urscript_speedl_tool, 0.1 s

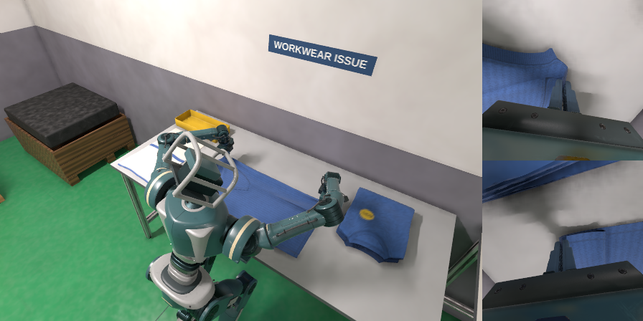R 430 1081 913, 10 98 16, -57 18 -80, 3. L -80 1078 1275, 10 98 15, 56 -18 81, 4. Base. Camera 1923, 0 66 75, 100 0 0

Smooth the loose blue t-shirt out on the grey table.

speedl(in_tool([0.000, -0.032, 0.036, -0.04, -0.02, 0.00]), a=5) # right
rq_move(253) # right
speedl(in_tool([-0.001, 0.037, 0.029, 0.06, 0.01, 0.00]), a=5) # left
rq_move(252) # left
set_base([0.000, 0.000, 0.00])
